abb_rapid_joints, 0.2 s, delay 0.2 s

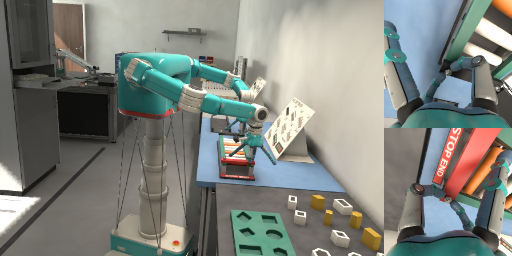R joints 71 37 -73 66 82 -79 -43, 558 -211 76, 0 1 -100, 8 100 1, 18, tips 0 -16 111, 94 0 111, 0 16 111, -96 0 108. L joints 65 45 -72 99 -105 82 -29, 445 183 74, 0 0 -100, -9 -100 0, 18, tips 0 15 110, 96 0 108, 0 -15 110, -96 0 109. Torso joints 485. Base. Camera 696 -1468 559, -30 91 -27, 94 33 6
T_ROB_R: MoveAbsJ [70.9,37.1,-73.2,66.2,82.0,-78.9,-43.3], vmax, fine, tool0;
T_ROB_R: g_MoveTo 18.5;
T_ROB_R: Set_thumb [0.0,-16.3,111.1];
T_ROB_R: Set_index [94.0,0.0,110.5];
T_ROB_R: Set_middle [0.0,15.6,110.6];
T_ROB_R: Set_ring [-96.3,0.0,108.2];
T_ROB_L: MoveAbsJ [64.7,45.5,-72.5,99.1,-104.8,82.0,-29.4], vmax, fine, tool0;
T_ROB_L: g_MoveTo 17.5;
T_ROB_L: Set_thumb [0.0,15.4,110.4];
T_ROB_L: Set_index [96.2,0.0,108.3];
T_ROB_L: Set_middle [0.0,-15.5,110.5];
T_ROB_L: Set_ring [-96.2,0.0,108.6];
Set_torso [484.7];
Set_base [0.0,0.0,0.0];

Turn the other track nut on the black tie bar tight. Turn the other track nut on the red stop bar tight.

T_ROB_R: MoveAbsJ [70.9,37.0,-73.1,65.8,82.2,-79.0,-43.4], vmax, fine, tool0;
T_ROB_R: g_MoveTo 19.1;
T_ROB_R: Set_thumb [0.0,-16.6,111.3];
T_ROB_R: Set_index [96.8,0.0,107.9];
T_ROB_R: Set_middle [0.0,15.9,110.8];
T_ROB_R: Set_ring [-96.2,0.0,108.3];
T_ROB_L: MoveAbsJ [64.4,45.2,-72.8,98.6,-105.0,81.6,-30.0], vmax, fine, tool0;
T_ROB_L: g_MoveTo 11.3;
T_ROB_L: Set_thumb [0.0,12.1,110.9];
T_ROB_L: Set_index [95.8,0.0,108.6];
T_ROB_L: Set_middle [0.0,-12.8,110.9];
T_ROB_L: Set_ring [-96.2,0.0,108.8];
